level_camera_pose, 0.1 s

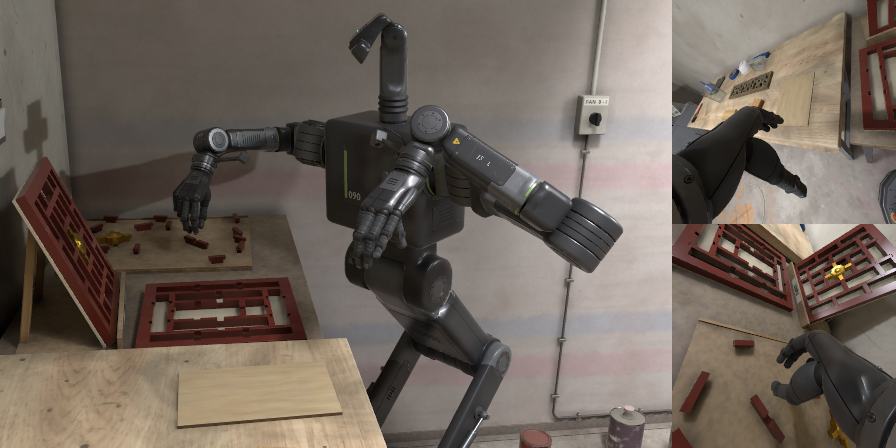R -337 565 1757, -4 100 0, -30 -1 -95, 28, tips 15 25 124, 24 68 125, 6 68 125, -10 40 66, -21 39 59. L 83 416 1183, 0 100 0, 70 0 72, 96, tips 15 12 123, 21 -106 124, 4 -106 125, -13 -107 122, -28 -104 102. Base. Camera 1497, 1 30 95, 100 -2 0
R416641689496600500470499405028t500500500i500500500m500500500r500500500l500500500 L521604546500600500570500572096t500500500i500500500m500500500r500500500l500500500 B500500500

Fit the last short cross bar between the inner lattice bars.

R410644702499600501445500416028m500501500l500500499
